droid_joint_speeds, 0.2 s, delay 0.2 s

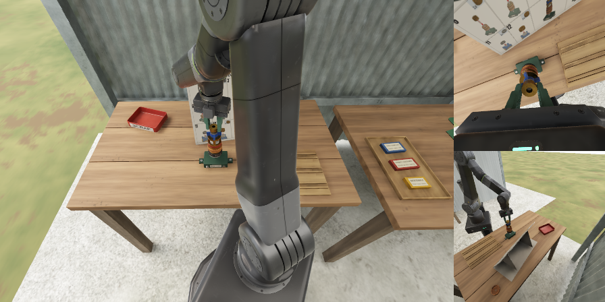R joints -55 27 97 0 56 -135, 352 308 1027, 0 0 -100, 19 -98 0, 31. Torso joints 508. Base. Head 26 51. Camera -101 35 1544, 56 28 -78, 44 -90 0

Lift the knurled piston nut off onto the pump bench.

[0.00, -0.03, -0.01, -0.01, 0.04, -0.13, 1.00, 0.000, 0.000, 0.000, 0.00, 0.00, 0.00]
